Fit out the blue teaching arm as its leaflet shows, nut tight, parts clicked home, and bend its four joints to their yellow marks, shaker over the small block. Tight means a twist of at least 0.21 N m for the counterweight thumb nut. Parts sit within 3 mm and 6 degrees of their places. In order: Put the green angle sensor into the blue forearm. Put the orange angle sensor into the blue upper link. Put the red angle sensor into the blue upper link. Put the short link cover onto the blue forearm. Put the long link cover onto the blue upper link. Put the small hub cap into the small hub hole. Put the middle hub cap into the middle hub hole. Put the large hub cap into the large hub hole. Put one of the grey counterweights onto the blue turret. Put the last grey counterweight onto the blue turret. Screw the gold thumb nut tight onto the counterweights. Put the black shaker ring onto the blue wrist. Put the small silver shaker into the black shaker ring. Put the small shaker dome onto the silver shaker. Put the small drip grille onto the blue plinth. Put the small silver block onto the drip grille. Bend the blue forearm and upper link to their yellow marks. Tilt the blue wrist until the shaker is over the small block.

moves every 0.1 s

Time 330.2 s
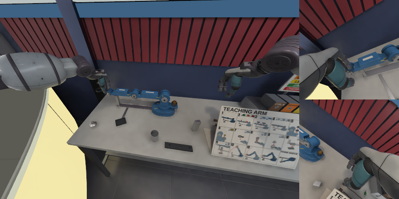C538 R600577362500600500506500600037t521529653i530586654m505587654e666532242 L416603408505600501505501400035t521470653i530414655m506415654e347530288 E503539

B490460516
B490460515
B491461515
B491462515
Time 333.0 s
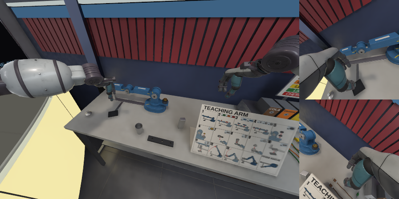C538 R600577362500600500506500600037t521529653i530586654m505587654e666532242 L431609392504600501517501401057t521481654i530403655m506403655e348531289 E503539

L540516461499491501500
L541516461499491501500
L541518460498491501500
L541516461498491501500e525503528
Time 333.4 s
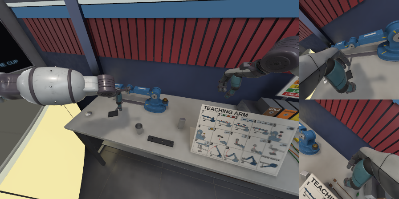C538 R600577362500600500506500600037t521529653i530586654m505587654e666532242 L448616376503600501530500404068t521486654i530398655m506398654e354534297 E503539

L541516461498491501500e528503530
L541516461499492502500e532505532
L540515462499492502500e534508532
L537515464498492501500e537509531
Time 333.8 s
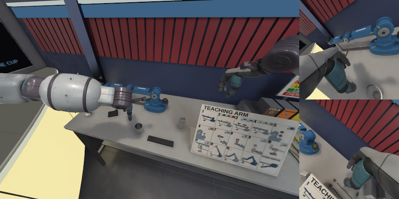C538 R600577362500600500506500600037t521529653i530586654m505587654e666531242 L464622360501600501541500409068t521486654i530398655m506398654e366536309 E503539

L531513471498493501500e533509526
L524511478499495501500e526509520
L516508485499497501500e519506514
L510510489499498501500
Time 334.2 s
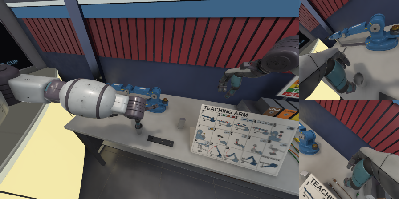C538 R600577362500600500506500600037t521529653i530586654m505587654e666532242 L474626350500600500548500412068t521486654i530398655m506398654e377539318 E503539

L506510494499499500500
L503511497499499500500
L501509498
hold
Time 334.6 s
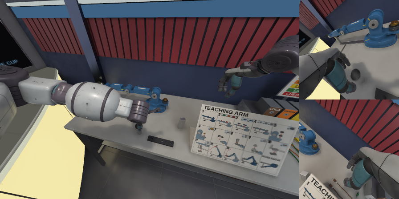C538 R600577362500600500506500600037t521529653i530586654m505587654e666531242 L476630348500600499550499413068t521486654i530398655m506398654e380542320 E503539

hold
hold
L504505503
L508510506
L509513506
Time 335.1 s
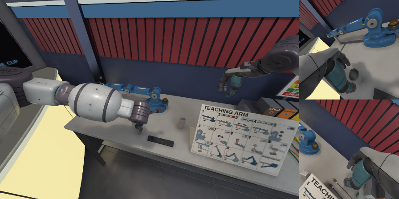C538 R600577362500600500506500600037t521529653i530586654m505587654e666532242 L478632349500600499550499413068t521486654i530398655m506398654e382544321 E503539

L507513504e509505505
L504513502
L502511501
L500507500
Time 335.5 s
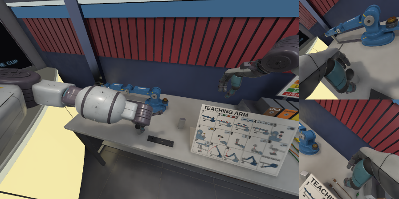C538 R600577362500600500506500600037t521529653i530586654m505587654e666532242 L480637350500600499550499413068t521486654i530398655m506398654e385546322 E503539

hold
hold
Lt500495500i500502500m500502500
Lt500492500i500505500m500505500
Lm500505500
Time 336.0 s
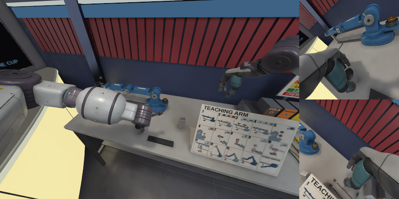C538 R600577362500600500506500600037t521529653i530586654m505587654e666532242 L480638350500600499550499413061t521482654i530400655m506400655e385547322 E503539

Lt500496500i500505500m500505500
Lt500497500i500505500m500505500
Lt500497500i500505500m500505500
Lt500496500i500505500m500505500
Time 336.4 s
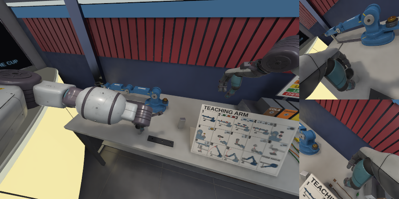C538 R600577362500600500506500600037t521529653i530586654m505587654e666532242 L480638350500600499550499413050t521477654i530406655m506406655e385547322 E503539

Lt500496500i500505500m500505500
Lt500501500i500505500m500505500
Lt500497499i500502499m500501499
Lt501488498i500505499m500502499
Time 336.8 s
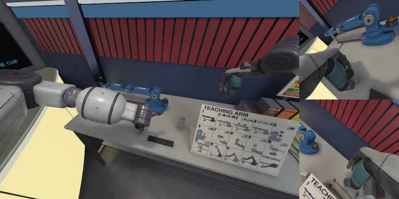C538 R600577362500600500506500600037t521529653i530586654m505587654e666532242 L480638350500600499550499413046t521477654i530410655m506411655e385547322 E503539

Lt501480496i499508498m500503499
Lt501480496i499511498m500505499
Lt501481496i499513497m500507498
hold
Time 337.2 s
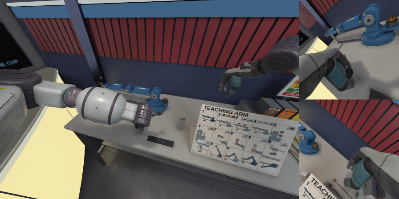C538 R600577362500600500506500600037t521529653i530586654m505587654e666532242 L480638350500600499550499413043t521473653i530410654m505410654e385547322 E503539

Lm501507498
Li500512498
L500499500
L499491502
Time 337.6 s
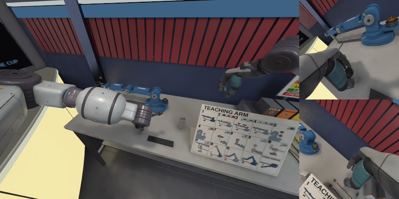C538 R600577362500600500506500600037t521529653i530586654m505587654e666532242 L480638350500600499550499413043t521474653i530410654m506410654e385547322 E503539

L496483504
L493481507e491486495
L489483510500501500500e488486493
L483483518e482487489
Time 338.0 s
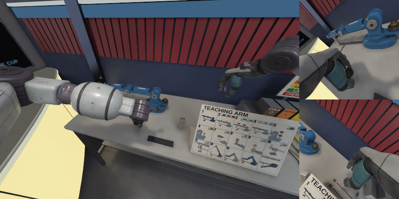C538 R600577362500600500506500600037t521529653i530586654m505587654e666532242 L477631353500600499549500413043t521474653i530410654m506410654e381542320 E503539

L477481524e478486486
L470477531500501500500e475483482
L466474534e472483479
L464471537500501499500e473484478
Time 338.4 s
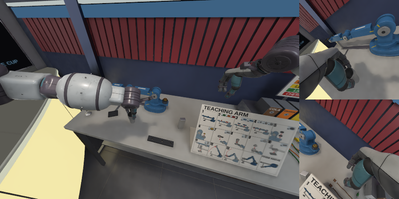C538 R600577362500600500506500600037t521529653i530586654m505587654e666532242 L466622365500600499548499412043t521474653i530410654m506410654e372536313 E503539

L464472537500501499500e476486479
L464472537501502500500e480488481
L465471537e482488482
L464472537500501500500e484490484
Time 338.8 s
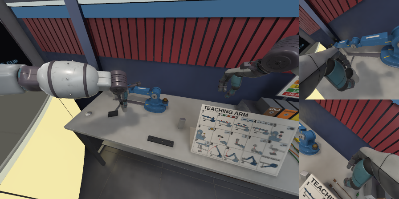C538 R600577362500600500506500600037t521529653i530586654m505587654e666532242 L451611381500600499546499411043t521474653i530410654m506410654e363530305 E503539

L464473537500501500500e487491486
L464472537e489492488
L464471537501501500500e491491489
L464472536501501500500e493494492
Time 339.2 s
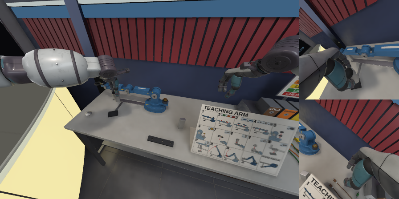C538 R600577362500600500506500600037t521529653i530586654m505587654e666532242 L436600396500600498545499411043t521474653i530410654m506410654e358527301 E503539

L465470537501502500500e496492494
L464474536e498494497
L464470538501501500500e500492498
L464474537e502495501
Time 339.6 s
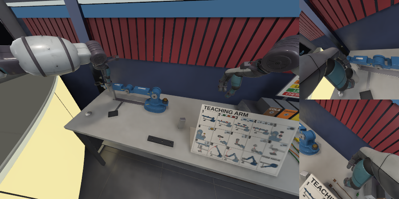C538 R600577362500600500506500600037t521529653i530586654m505587654e666532242 L421588411500600498543498410043t521474653i530410654m506410654e358524299 E503539

L464473538501501500500e505494504
L463480539501502500500e506496505
L462485540
L461495541501501500500
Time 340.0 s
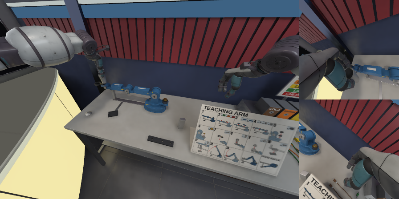C538 R600577362500600500506500600037t521529653i530586654m505587654e666532242 L406579427501600499541498409043t521474653i530410654m506410654e361522302 E503539

L460504541501501500500
L461514541501501500500
L462521539501501500500e518512518
L465525536501501501500
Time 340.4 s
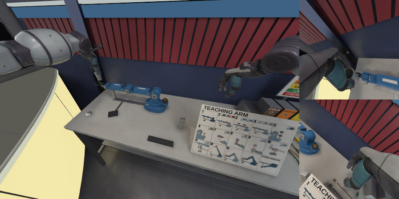C538 R600577362500600500506500600037t521529653i530586654m505587654e666532242 L390583444502600498539498408043t521474653i530410654m506410654e368526309 E503539

L468525533502501501500
L475530527
L481533521
L489533513501501501500
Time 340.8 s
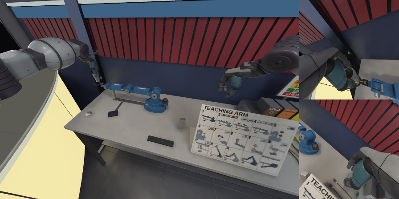C538 R600577362500600500506500600037t521529653i530586654m505587654e666531242 L378593455501600499538499408043t521474653i530410654m506410654e376534317 E503539

L495529506
L500518502
L501508500
hold
